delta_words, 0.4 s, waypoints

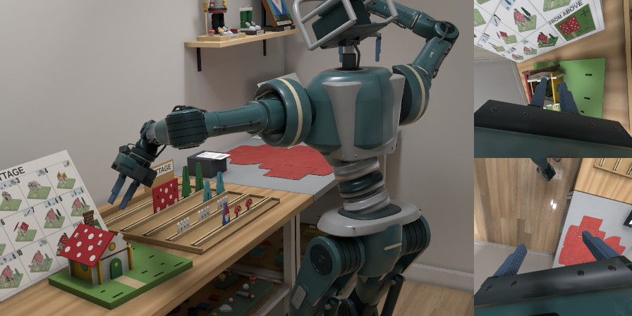R 409 252 2197, 0 100 1, -100 0 8, 110. L -338 547 1624, -48 81 -33, 72 58 38, 25. Base. Camera 1510, -1 26 97, 100 3 0

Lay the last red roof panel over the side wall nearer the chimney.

R right 0 L right 12 down 3 away 93 tipaway 7 cw 22 tipright 14 B500500500
